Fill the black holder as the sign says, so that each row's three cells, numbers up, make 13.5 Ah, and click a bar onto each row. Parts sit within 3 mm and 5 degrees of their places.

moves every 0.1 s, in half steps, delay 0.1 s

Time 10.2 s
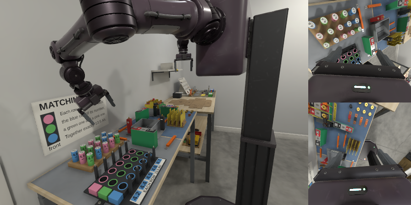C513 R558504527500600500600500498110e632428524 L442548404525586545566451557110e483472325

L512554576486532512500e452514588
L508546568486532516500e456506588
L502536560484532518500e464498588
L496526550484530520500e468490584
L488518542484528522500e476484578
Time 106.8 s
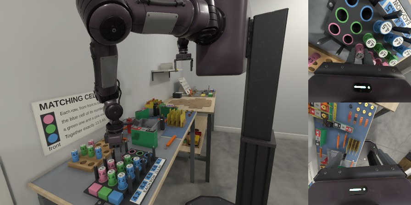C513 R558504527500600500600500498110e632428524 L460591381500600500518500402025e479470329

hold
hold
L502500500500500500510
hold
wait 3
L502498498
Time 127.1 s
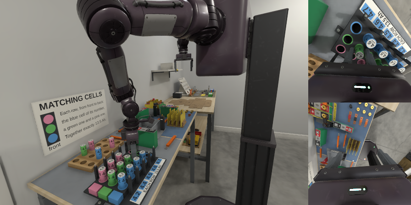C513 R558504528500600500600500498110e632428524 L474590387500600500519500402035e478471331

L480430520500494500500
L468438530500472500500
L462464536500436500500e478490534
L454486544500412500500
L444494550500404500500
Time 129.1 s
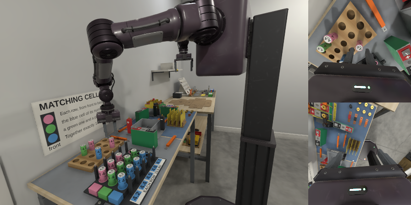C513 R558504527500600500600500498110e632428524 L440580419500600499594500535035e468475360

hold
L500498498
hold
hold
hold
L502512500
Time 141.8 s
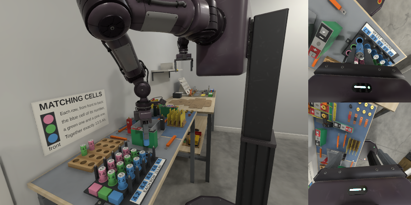C513 R559504527500600500600500498110e632428524 L489574394500600499519499402025e478468330

L500522498
L502506498
hold
hold
L500512500
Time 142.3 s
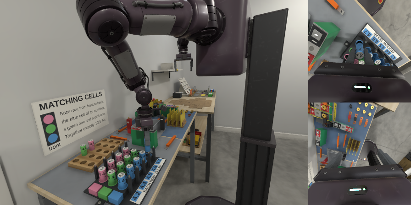C513 R558504527500600500600500498110e632428524 L489580394500600500519500402025e477470332

L498526500
L500534498
L502534498
L502532498
L502526500
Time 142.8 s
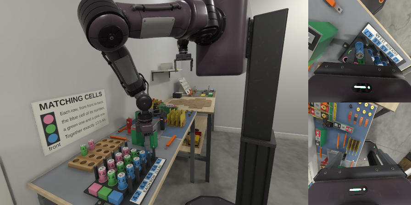C513 R558504528500600500600500498110e632428524 L489587394500600499519499402025e476473335

L502514500
hold
hold
L502500498500500500510
hold
hold
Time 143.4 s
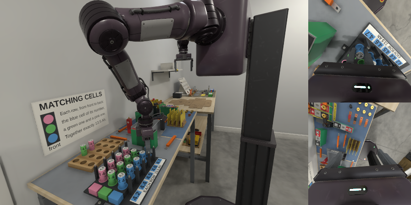C513 R558504528500600500600500498110e632428524 L489591394500600500519500402025e475475336

hold
hold
hold
L500494498
L500478498
L498458500e502478488
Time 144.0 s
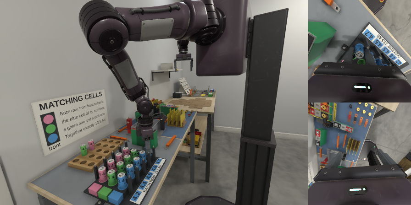C513 R558504528500600500600500498110e632428524 L489590394500600499519499402035e476475336

L486438502
L470430504500496500500
L454448504500476500500
L442474506502452500500
L428490508502438500500
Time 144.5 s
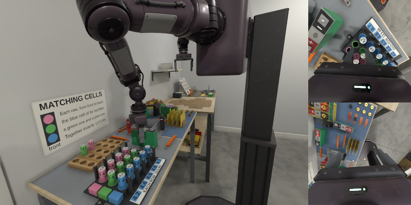C513 R559504527500600500600500498110e632428524 L481576395500600500531500405035e478469331

L420496508502434498500
L412498510502432498500
L406498511502432500500e482496530
L402498511502432500500
L402498513502432500500
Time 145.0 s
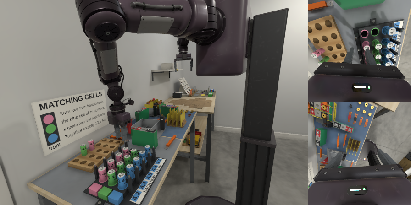C513 R558504527500600500600500498110e632428524 L457575398501600502582501443035e476468334

L404500513502432500500
L404498513502432500500
L408498511502432500500
L416498508502432500500
L432500508502432502500
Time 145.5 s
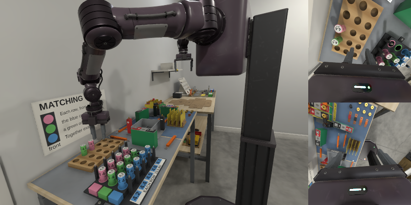C513 R558504527500600500600500498110e632428524 L432575401500600504600500499035e471470345

L444502506502434502500
L442504506500450500500
L436510506500470500500e486512572
L450518506500486502500
L470522502
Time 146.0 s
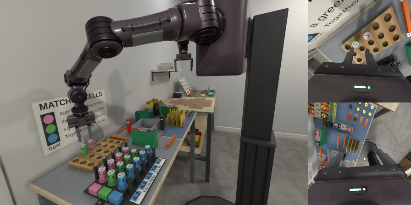C513 R558504527500600500600500498110e632428524 L414577404498600504588500548035e468474359

L488516500
hold
hold
hold
L502498498
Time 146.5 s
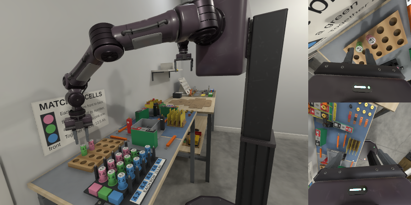C513 R558504527500600500600500498110e632428524 L410580404497600504587501550035e467477364

hold
hold
hold
L504498496
hold
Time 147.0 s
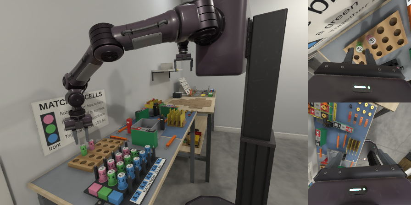C513 R558504528500600500600500498110e632428524 L410580404497600504587501549035e467477364

hold
hold
L502510500496500496500
L504520500492500494500
L504530500
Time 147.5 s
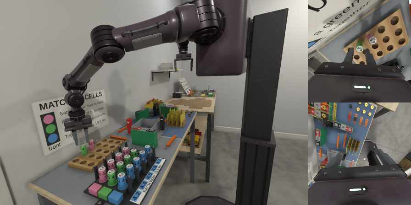C513 R558504527500600500600500498110e632428524 L409581404498600503587500550035e467478366

L502536498498500500500
L504534496
L504526498
L502514498
L504504500
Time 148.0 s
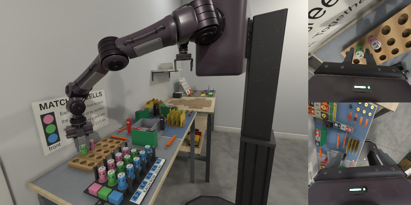C513 R558504527500600500600500498110e632428524 L409590404500600500587500550035e469484375

hold
L504498498500500500465
hold
hold
hold
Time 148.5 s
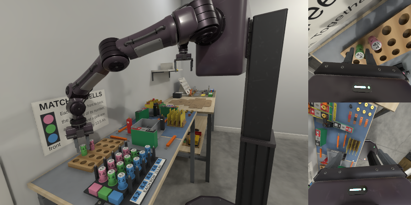C513 R558504528500600500600500498110e632428524 L409591404500600500587500549035e469484375

hold
hold
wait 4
L506496500
hold
L506496498
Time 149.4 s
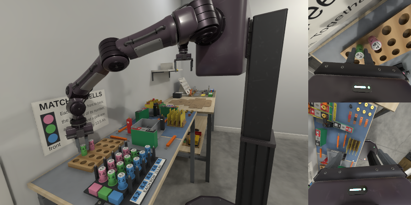C513 R558504528500600500600500498110e632428524 L410591404500600500587500549025e469484375

hold
hold
L504484498
L504468500500502500500
L504452498500514500500
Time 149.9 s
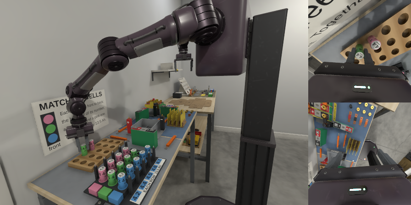C513 R558504527500600500600500498110e632428524 L410591404500600500587500549025e468483374

L506438498500530500500
L512420496498546500500
L522412498500556500500
L544434496500558498500
L566464494500558498500e508464448
